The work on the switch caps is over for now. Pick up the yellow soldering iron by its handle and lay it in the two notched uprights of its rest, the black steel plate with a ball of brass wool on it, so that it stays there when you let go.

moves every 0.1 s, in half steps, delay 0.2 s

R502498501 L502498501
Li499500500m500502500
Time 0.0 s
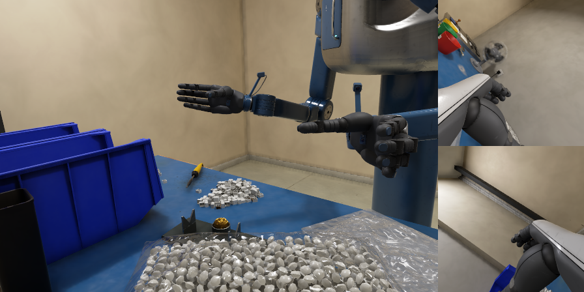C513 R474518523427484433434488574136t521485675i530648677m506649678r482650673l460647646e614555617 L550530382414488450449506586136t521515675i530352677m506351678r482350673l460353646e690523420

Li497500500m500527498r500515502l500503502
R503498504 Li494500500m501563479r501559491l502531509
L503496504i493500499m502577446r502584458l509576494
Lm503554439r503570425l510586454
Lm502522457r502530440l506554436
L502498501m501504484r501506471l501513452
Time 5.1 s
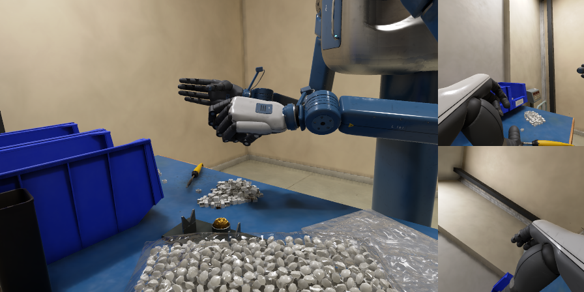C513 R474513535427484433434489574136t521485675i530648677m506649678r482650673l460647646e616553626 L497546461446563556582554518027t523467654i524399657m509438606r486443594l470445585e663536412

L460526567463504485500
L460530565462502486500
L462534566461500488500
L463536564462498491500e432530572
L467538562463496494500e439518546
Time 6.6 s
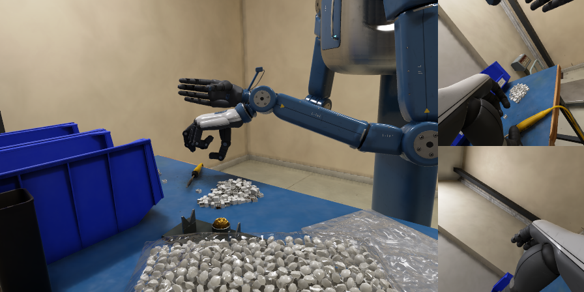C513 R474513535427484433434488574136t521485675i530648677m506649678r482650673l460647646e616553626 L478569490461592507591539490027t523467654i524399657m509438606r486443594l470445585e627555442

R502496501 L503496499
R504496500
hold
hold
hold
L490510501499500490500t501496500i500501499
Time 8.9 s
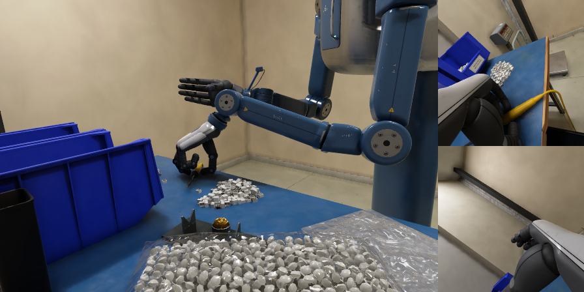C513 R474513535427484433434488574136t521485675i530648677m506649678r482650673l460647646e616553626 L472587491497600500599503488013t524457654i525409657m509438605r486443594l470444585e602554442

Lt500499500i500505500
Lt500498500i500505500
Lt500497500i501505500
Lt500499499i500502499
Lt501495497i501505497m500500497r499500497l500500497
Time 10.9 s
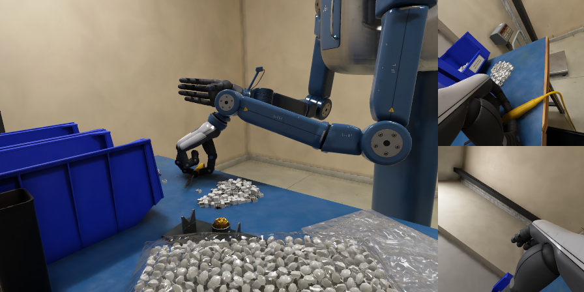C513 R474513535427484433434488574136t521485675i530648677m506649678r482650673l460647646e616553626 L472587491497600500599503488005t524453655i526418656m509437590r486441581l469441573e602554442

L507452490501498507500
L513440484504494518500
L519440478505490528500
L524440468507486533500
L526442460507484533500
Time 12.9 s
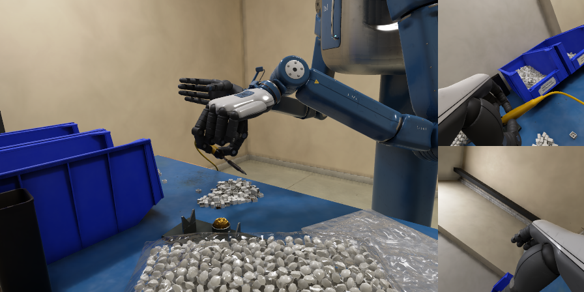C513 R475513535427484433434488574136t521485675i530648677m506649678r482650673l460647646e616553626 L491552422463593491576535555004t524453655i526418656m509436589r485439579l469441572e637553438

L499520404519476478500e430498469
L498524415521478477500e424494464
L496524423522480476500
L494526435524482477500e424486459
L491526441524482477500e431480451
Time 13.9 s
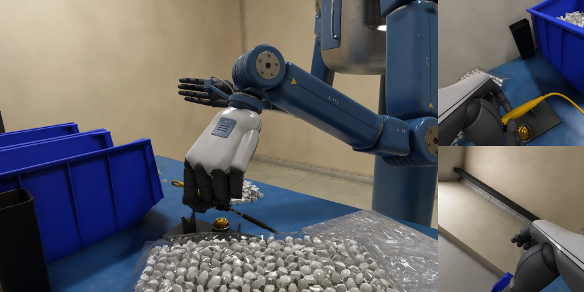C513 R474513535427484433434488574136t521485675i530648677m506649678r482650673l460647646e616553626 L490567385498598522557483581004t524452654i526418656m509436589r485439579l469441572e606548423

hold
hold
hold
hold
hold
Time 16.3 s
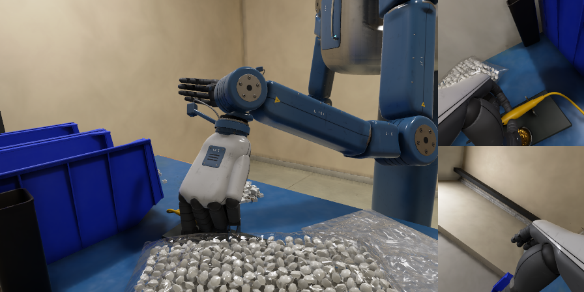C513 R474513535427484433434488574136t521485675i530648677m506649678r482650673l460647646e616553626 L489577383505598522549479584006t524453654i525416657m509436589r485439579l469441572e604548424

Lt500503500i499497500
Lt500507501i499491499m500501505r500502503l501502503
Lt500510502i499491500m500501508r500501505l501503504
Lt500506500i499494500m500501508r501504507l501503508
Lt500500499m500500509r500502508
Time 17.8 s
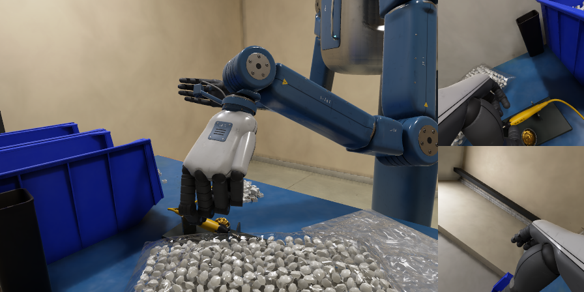C513 R474513535427484433434488574136t521485675i530648677m506649678r482650673l460647646e616553626 L491564383495599512549492587027t523467654i523400656m509438606r486443593l469444585e608549425

L528452520477496522500
L531456523477496522500e565510523
L531460523480496521500
L530464521482498517500
L523474517486498513500
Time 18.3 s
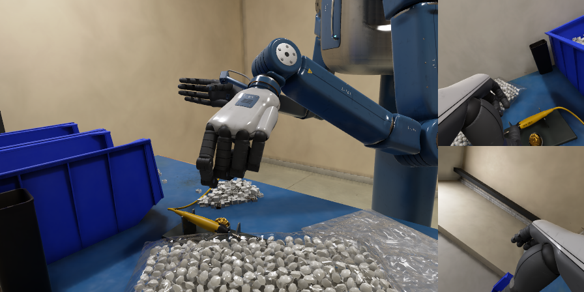C513 R474513535427484433434488574136t521485675i530648677m506649678r482650673l460647646e616553626 L496552386476597492545519587027t524467654i523399656m509438606r486443594l469444585e624552430

L514484512490498510500
L507492508
hold
hold
hold
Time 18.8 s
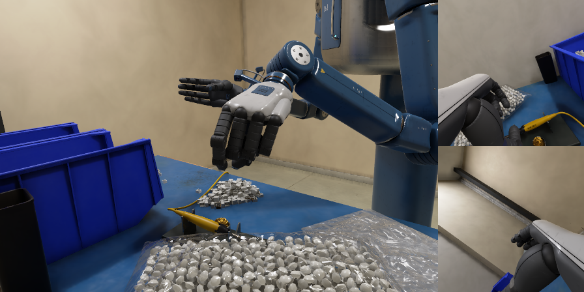C513 R474513535427484433434488574136t521485675i530648677m506649678r482650673l460647646e616553626 L499548388469594484542529586027t524467654i523399656m509438606r486443594l469444585e630553434

hold
hold
hold
hold
hold
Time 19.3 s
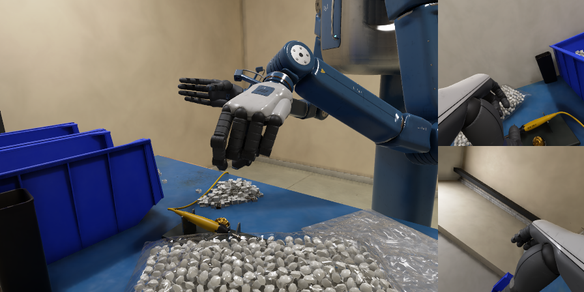C513 R474513535427484433434488574136t521485675i530648677m506649678r482650673l460647646e616553626 L499548388469594484542529586027t524467654i523399656m509438606r486443594l469444585e630553434

hold
hold
hold
hold
hold
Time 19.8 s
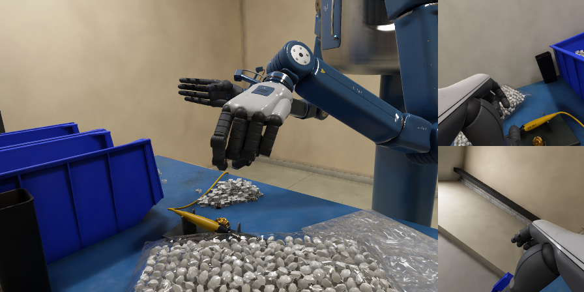C513 R474513535427484433434488574136t521485675i530648677m506649678r482650673l460647646e616553626 L499548388469594484542528586027t524467654i523399656m509438606r486443594l469444585e630553434

done
